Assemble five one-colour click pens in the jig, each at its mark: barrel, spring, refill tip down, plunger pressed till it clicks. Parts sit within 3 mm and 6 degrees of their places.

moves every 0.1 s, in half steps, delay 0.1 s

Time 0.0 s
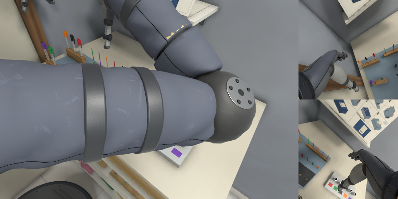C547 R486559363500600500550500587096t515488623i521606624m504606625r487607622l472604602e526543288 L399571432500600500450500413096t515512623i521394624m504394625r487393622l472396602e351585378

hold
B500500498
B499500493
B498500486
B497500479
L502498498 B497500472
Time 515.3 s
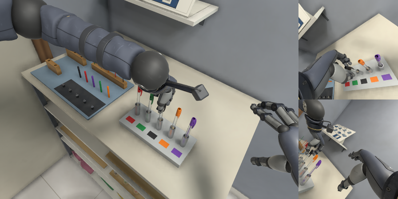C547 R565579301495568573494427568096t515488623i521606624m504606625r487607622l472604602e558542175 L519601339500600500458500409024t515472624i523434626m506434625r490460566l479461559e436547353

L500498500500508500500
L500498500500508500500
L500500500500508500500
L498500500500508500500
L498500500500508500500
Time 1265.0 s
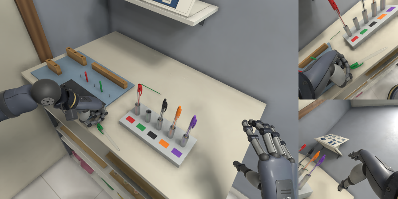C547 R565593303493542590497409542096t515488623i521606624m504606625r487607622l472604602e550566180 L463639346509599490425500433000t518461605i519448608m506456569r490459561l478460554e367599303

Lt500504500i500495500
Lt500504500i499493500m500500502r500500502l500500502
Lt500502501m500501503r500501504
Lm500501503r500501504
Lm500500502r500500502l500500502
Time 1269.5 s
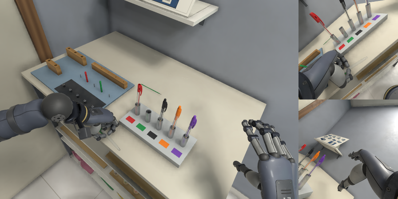C547 R565593303493542590497409542096t515488623i521606624m504606625r487607622l472604602e550566180 L474639334507599491425500434000t518465606i519446608m507456567r490460560l479461554e377603296

L500500498
L502500498i501504498m500499499r499499499l500499499
L503498495
L505498493
L507500491t500496498r500499499
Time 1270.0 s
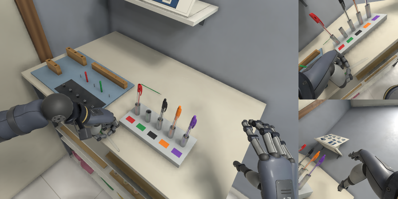C547 R565593303493542590497409542096t515488623i521606624m504606625r487607622l472604602e550566180 L475639333507599492425500434000t518464606i519447608m507455565r490459558l478459552e377603296

L509500491
L509500493
L505500495
L503500495
hold
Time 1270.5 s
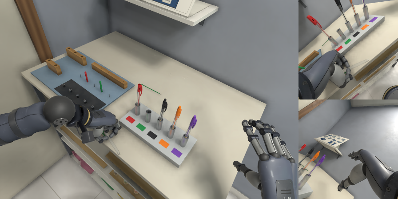C547 R565593303493542590497409542096t515488623i521606624m504606625r487607622l472604602e550566180 L477639331507599492425500434000t517464606i519447608m507455565r490458557l478459552e379604295

hold
hold
L509500495500498500500
L521500489502492500500
L530498483502488500500
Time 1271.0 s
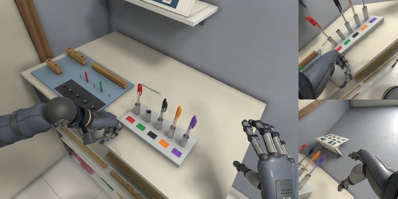C547 R565593303493542590497409542096t515488623i521606624m504606625r487607622l472604602e550566180 L478639330507599492426500433000t517464606i519447608m507455565r490458557l478459552e380604294

L534498481500486502500e533506493
L536498481500488502500e530502512
L535500479500492500500e527502518
L535500477500494500500e525502519
L533500475500494500500e525500521
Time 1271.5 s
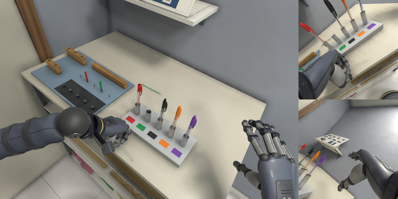C547 R565594303493542590497409542096t515488623i521606624m504606625r487607622l472604602e550566180 L488639324507600493433500425000t517464606i519447608m507455565r490458557l478459552e390606295

L533498475e525498521
L531500477500496500500e525498521
L522502485e519498519
L513502490e510498515
L505502495e503498510
